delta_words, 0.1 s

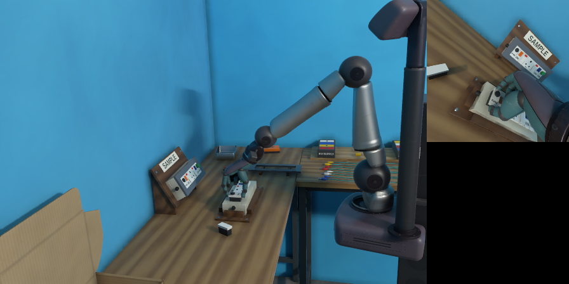R 39 591 1372, 0 100 -1, -96 0 28, 25, tips 16 20 124, 16 74 126, 7 45 63, -11 43 56, -22 42 51. Base. Camera 1465, -2 28 96, 100 7 0

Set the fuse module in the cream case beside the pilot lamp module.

R down 8 close 15t501513498i501487498m500499500r500500500l500500500 B500500500
